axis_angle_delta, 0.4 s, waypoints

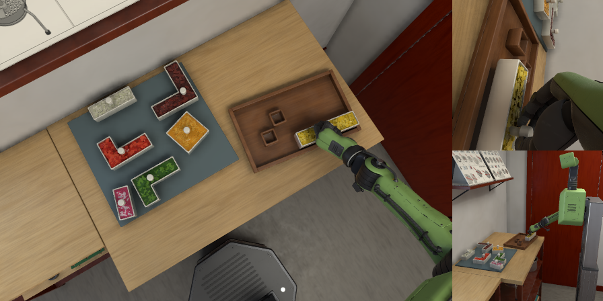R 408 -564 94, 45 -60 -66, 77 63 -5, 12, tips 16 32 124, 24 59 125, 6 60 125, -10 43 56. Base. Camera 381 -160 1079, 15 -11 -98, -57 -82 0

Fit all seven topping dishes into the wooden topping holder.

position: -0.2 0.0 -1.5; rotation: 0.18 -0.76 0.63 0.3; gripper: 0.1; thumb: 0.1 1.5 -0.5; index: -0.2 -0.8 -0.3; middle: 0.0 -0.6 -0.2; ring: 0.0 0.0 0.0
base: 0.0 0.0 0.1
